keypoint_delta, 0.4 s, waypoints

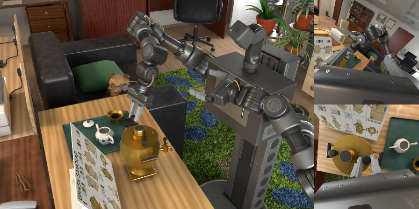R -91 831 1131, -27 93 -25, -69 -1 72, 24. L 171 591 1019, -73 7 68, 64 -28 71, 110. Base. Camera 1094, 1 56 83, 100 -1 0

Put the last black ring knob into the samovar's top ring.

R505503498490499511513500486 L499500500 B500500500
